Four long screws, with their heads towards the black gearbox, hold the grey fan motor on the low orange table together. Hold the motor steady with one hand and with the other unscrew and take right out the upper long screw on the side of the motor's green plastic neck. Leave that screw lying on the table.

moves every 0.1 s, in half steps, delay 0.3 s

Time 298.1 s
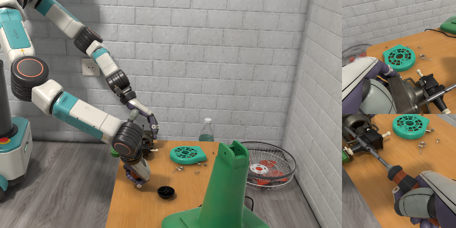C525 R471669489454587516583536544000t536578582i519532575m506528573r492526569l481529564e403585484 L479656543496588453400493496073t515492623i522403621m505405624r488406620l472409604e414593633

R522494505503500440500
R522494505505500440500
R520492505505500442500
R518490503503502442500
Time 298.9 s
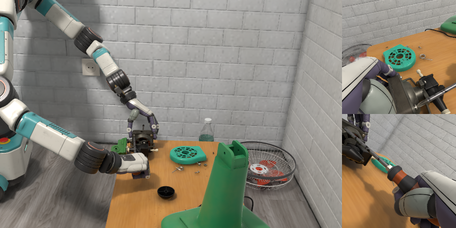C525 R484667490536590524579457544000t536578582i519532575m506528573r492526569l481529564e380602489 L479656543496588453400493496073t515492623i522403621m505405624r488405620l472409604e414593634

R512482503505500444500
R508484502504500456500 Lt502455486
R504490502503500474500
R502496498
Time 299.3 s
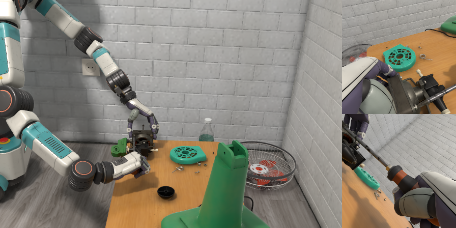C525 R488662490575561526549423541000t536578582i519532575m506528573r492526569l481529564e388611505 L479656543496588453400493496073t515492623i522403621m505405624r488405620l472409604e414593633

R500502494500500504500
R498506492499500516500
R497508490499500526500
R492514492498500544500e439500471
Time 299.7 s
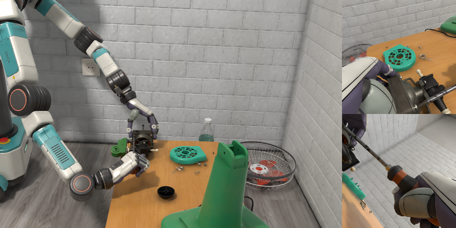C525 R490659490584547527535415540000t536578582i519532575m506528573r492526569l481529564e395610506 L479656543496588453400493496073t515492623i522403621m505405624r488405620l472409604e414593633

R488518495495500560500e433486450
R484518497494500566500e447466437
R482516499496500568500e476446427
R480514499496500568500
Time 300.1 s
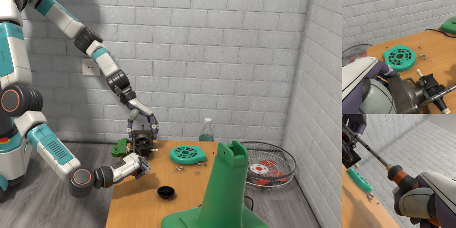C525 R488662488572564526551425541000t536578582i519532575m506528573r492526569l481529564e387610502 L479656543496588453400493496073t515492623i522403621m505405624r488406620l472409604e414593633

R478512499494500568500
R476508499496500570500
R476504497496502570500
R474502495494502568500
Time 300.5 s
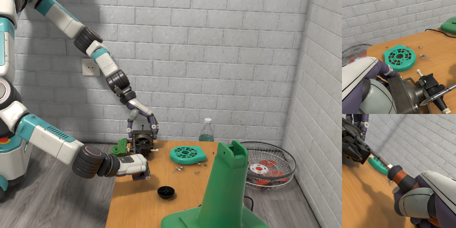C525 R483668488532592523581461544000t536578582i519532575m506528573r492526569l481529564e381599488 L479656543496588453400493496073t516492623i522403621m505405624r488406620l472409604e414593633

R472500497494500568500
R472496499496500570500
R476492499496502566500
R484490503495500550500
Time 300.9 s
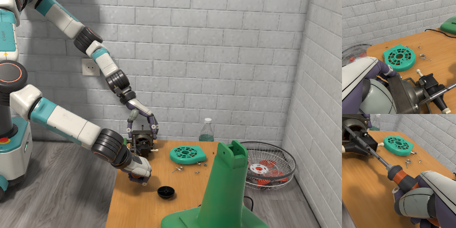C525 R476670487481597518589509545000t536578582i519532575m506528573r492526569l481529564e394586481 L479656543496588453400493496073t516492623i522403621m505405624r488406620l472409604e414593633

R492492506498500530500
R496496506501500514500
hold
R500500504500498500500
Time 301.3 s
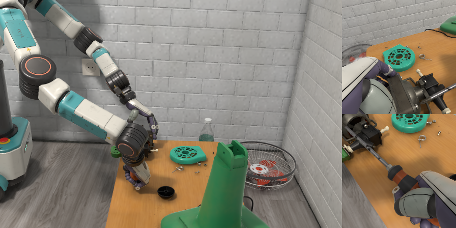C525 R469668486440579515576550543000t536578582i519532575m506528573r492526569l481529564e411584489 L478656543496588453400493496073t516492623i522403621m505405624r488406620l472409604e414593633

hold
hold
R500500500500500498500
R500500502500500496500
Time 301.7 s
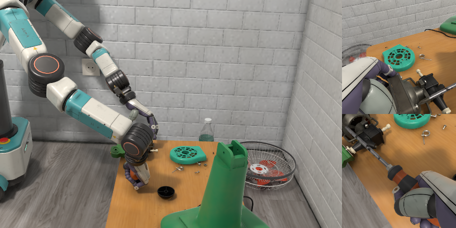C525 R468667487435575515572554543000t536578582i519532575m506528573r492526569l481529564e415584492 L478656543496588453400493496073t516492623i522403621m505405624r488406620l472409604e414593633

R500500504502500496500
R500500506502500494500
R502500506500500494500
R502500508500500496500
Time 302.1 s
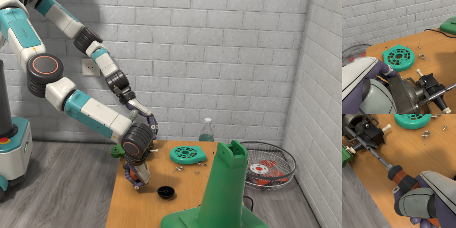C525 R468668487436575514573554543000t536578582i519532575m506528573r492526569l481529564e413585491 L478656542496588453400493496073t517493623i522403621m505405624r488406620l472409604e414593633

Lt499454486
hold
hold
hold
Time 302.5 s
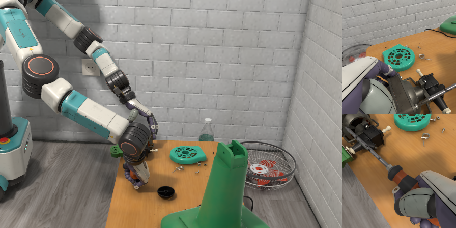C525 R468668488439577515575551543000t536578582i519532575m506528573r492526569l481529564e411585489 L478656543496588453400493496073t516493623i522404621m505405624r488406620l472409604e414593633

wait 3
R500498500498498502500
R498498496498498506500
R498498496500498506500
R498498496500500506500
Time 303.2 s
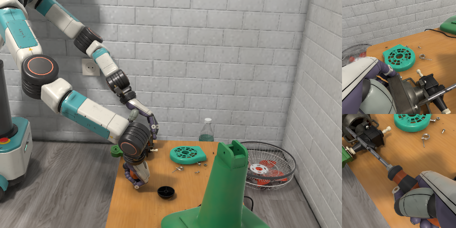C525 R468668488439577516575551543000t536578582i519532575m506528573r492526569l481529564e411585489 L479656543496588453400493496073t515492623i522403621m505405624r488406620l472409604e414593633

hold
hold
hold
hold
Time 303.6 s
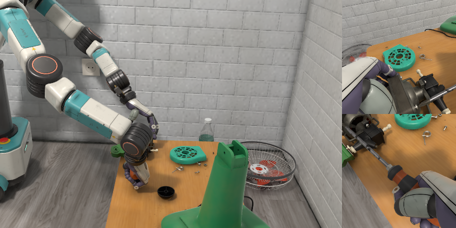C525 R468667487435575515572554543000t536578582i519532575m506528573r492526569l481529564e414585491 L479656543496588453400493496073t515492623i522403621m505405624r488406620l472409604e414593633

R498500500500500498500
R498498502500500496500
R500498504500500494500
R502500504500500494500
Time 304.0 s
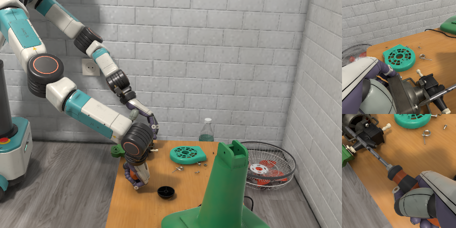C525 R468668487435575515572554543000t536578582i519532575m506528573r492526569l481529564e414585491 L479656543496588453400493496073t515492623i522403621m505405624r488406620l472409604e414593633

R500500504502500496500
R502500504502500496500
R502500504
hold
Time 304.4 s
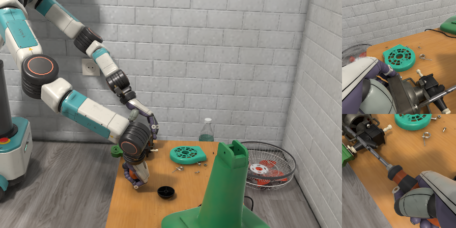C525 R468668488438577515574552543000t536578582i519532575m506528573r492526569l481529564e411585489 L479656543496588453400493496073t515492623i522403621m505405624r488406620l472409604e414593633

hold
hold
R500498500500498502500
R498498496500498506500
R498498496498500506500
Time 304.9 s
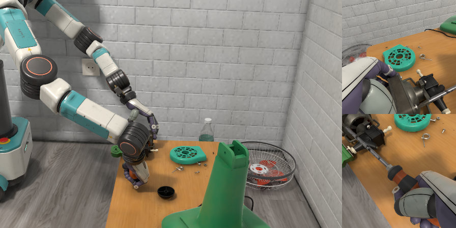C525 R468668488439577516575551543000t536578582i519532575m506528573r492526569l481529564e410585489 L479656543496588453400493496073t515492623i522403621m505405624r488406620l472409604e414593633

R498498496498500506500
R498498496
hold
hold
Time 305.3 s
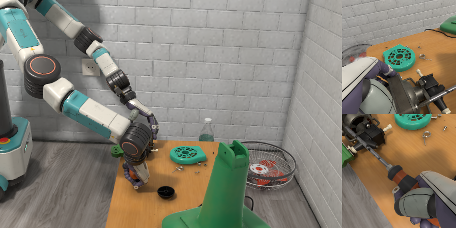C525 R468667487436575515573554543000t536578582i519532575m506528573r492526569l481529564e412585490 L479656543496588453400493496073t515492623i522403621m505405624r488406620l472409604e414593633

R502498500500500498500
R504498502502500496500
R504498504502500494500
R502498504500500494500
R502500504500500496500
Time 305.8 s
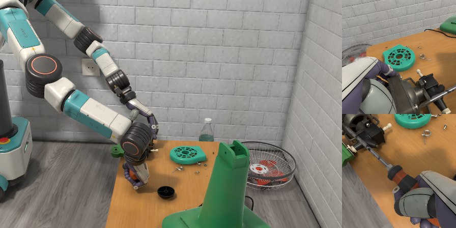C525 R468667487436575515573554543000t536578582i519532575m506528573r492526569l481529564e413585491 L479656543496588453400493496073t515492623i522403621m505405624r488406620l472409604e414593633

R502500506500500496500
hold
hold
hold
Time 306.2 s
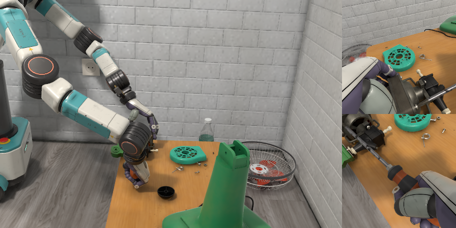C525 R468668488438577515574551543000t536578582i519532575m506528573r492526569l481529564e411585489 L479656543496588453400493496073t515492623i522403621m505405624r488406620l472409604e414593633

hold
hold
R504502502501500488500
R510504505501500474500
R514504505502498458500e444494459
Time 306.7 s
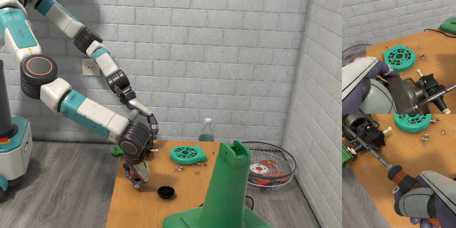C525 R468667488439578515575551543000t536578582i519532575m506528573r492526569l481529564e410585489 L479656543496588453400493496073t515492623i522403621m505405624r488406620l472409604e414593633

R518504505505498448500
R520502505505500442500
R522500505503500440500
R522496505503500442500
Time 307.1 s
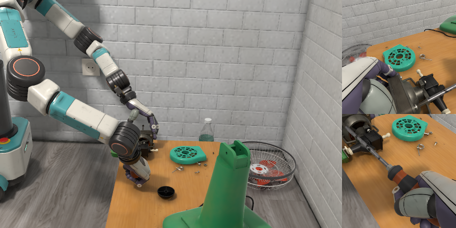C525 R472669489458589517584531544000t536578582i519532575m506528573r492526569l481529564e403584484 L479656543496588453400493496073t515492623i522403621m505405624r488406620l472409604e414593633

R522496505505500442500
R522494503503500440500
R520492501503500440500 Lt502455486i498525502
R518490501503500442500
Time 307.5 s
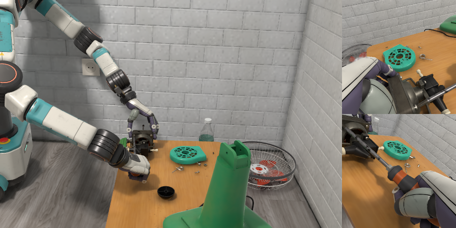C525 R478669490499598521589491544000t536578582i519532575m506528573r492526569l481529564e389587480 L479656543496588453400493496073t515492623i522403621m505405624r488406620l472409604e414593633

R516488501503502442500
R516486503503502442500
R514486503503500442500
R512482503505500440500
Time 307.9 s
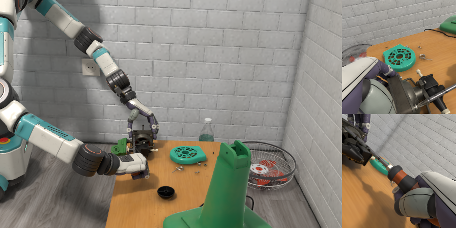C525 R484667490541588524577453543000t536578582i519532575m506528573r492526569l481529564e380601489 L479656543496588453400493496073t515492623i521403621m505405624r488406620l472409604e414593633

R512482503505500444500
R508486502502500456500
R506490500501500472500
R502496498
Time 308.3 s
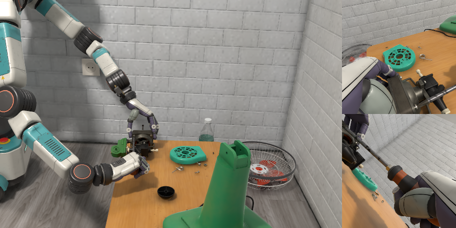C525 R488662490578557527545420540000t536578582i519532575m506528573r492526569l481529564e388611505 L479656543496588453400493496073t515492623i521403621m505405624r488406620l472409604e414593633

R500500494500500504500
R499504490499500516500
R497508490499500526500
R492514492496500544500e435502471
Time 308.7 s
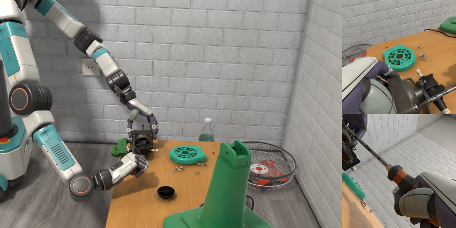C525 R489660490583548527536416540000t536578582i519532575m506528573r492526569l481529564e395609505 L479656543496588453400493496073t515492623i521403621m505405624r488406620l472409604e414593633

R488516495495500560500e429486450
R484516499496500566500e445468437
R482516499496500568500e474446427
R480514499494500568500
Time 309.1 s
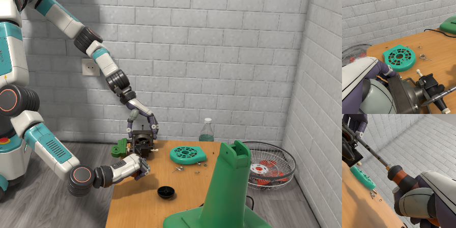C525 R488664488568568526556428542000t536578582i519532575m506528573r492526569l481529564e387610502 L479656543496588453400493496073t516492623i521403621m505405624r488406620l472409604e414593633

R476510499494500568500
R474508499496500570500
R474504497496502570500
R474500497496502568500
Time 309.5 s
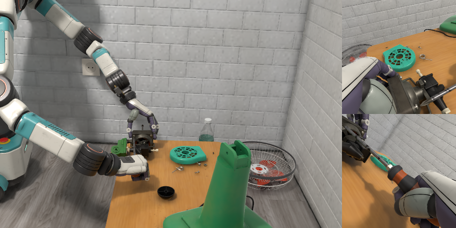C525 R482668488526594522583467545000t536578582i519532575m506528573r492526569l481529564e381599487 L479656543496588453400493496073t516492623i521403621m504405624r488406620l472409604e414593633

R474498497496500568500
R474494497494500570500
R476492499494500566500
R484490501495500550500
